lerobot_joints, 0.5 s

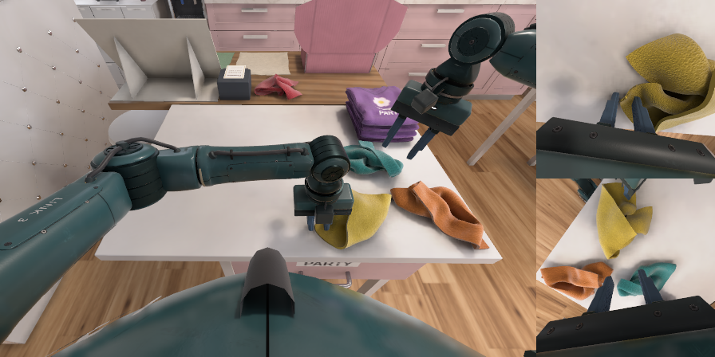R joints 90 57 -84 95 96 -90 -106, 483 -279 961, 1 14 -99, 57 81 12, 43. L joints 69 -2 -89 84 70 -84 83, 382 -116 814, -1 -9 -100, -3 -100 9, 24. Torso joints 364. Base. Head 0 49. Camera 107 0 1289, 66 0 -75, 0 -100 0
{"right_j1.pos": 89.5, "right_j2.pos": 56.9, "right_j3.pos": -84.3, "right_j4.pos": 95.4, "right_j5.pos": 96.2, "right_j6.pos": -90.1, "right_j7.pos": -106.2, "right_grip.pos": 39, "left_j1.pos": 69.3, "left_j2.pos": -1.6, "left_j3.pos": -88.6, "left_j4.pos": 83.8, "left_j5.pos": 70.1, "left_j6.pos": -84.3, "left_j7.pos": 83.3, "left_grip.pos": 22, "t1.pos": 363.8, "forward.pos": 0.0, "left.pos": 0.0, "turn_left.pos": 0.0, "pan.pos": -0.1, "tilt.pos": 48.8}

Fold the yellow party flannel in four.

{"right_j1.pos": 89.5, "right_j2.pos": 56.9, "right_j3.pos": -84.3, "right_j4.pos": 95.3, "right_j5.pos": 96.2, "right_j6.pos": -90.1, "right_j7.pos": -106.3, "right_grip.pos": 39, "left_j1.pos": 68.5, "left_j2.pos": -1.1, "left_j3.pos": -88.2, "left_j4.pos": 84.3, "left_j5.pos": 69.4, "left_j6.pos": -82.4, "left_j7.pos": 83.2, "left_grip.pos": 12, "t1.pos": 363.6, "forward.pos": 0.1, "left.pos": -0.2, "turn_left.pos": 0.0, "pan.pos": -0.1, "tilt.pos": 48.8}
